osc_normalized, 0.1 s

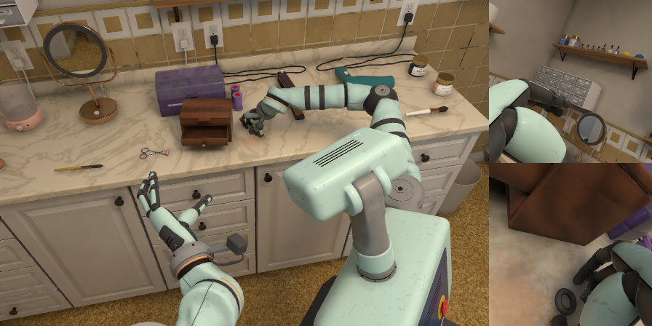R 654 -389 -3, 1 0 -100, 98 -21 1, 23, tips 13 14 90, 13 65 91, 5 37 62. L 441 141 347, 47 -87 -13, -83 -39 -39, 81, tips 13 10 103, 18 -89 104, 3 -89 105. Camera 111 407 808, 42 -57 -70, -83 -56 -3

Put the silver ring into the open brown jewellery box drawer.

[-0.005, -0.001, 0.006, 0.000, 0.000, 0.000, 0.56, 0.000, 0.006, 0.000, 0.000, -0.006, 0.000, 0.000, 0.000, 0.000, 0.000, 0.000, 0.000, 0.000, 0.000, 0.000, -1.00, 0.000, 0.000, 0.000, 0.000, 0.000, 0.000, 0.000, 0.000, 0.000]
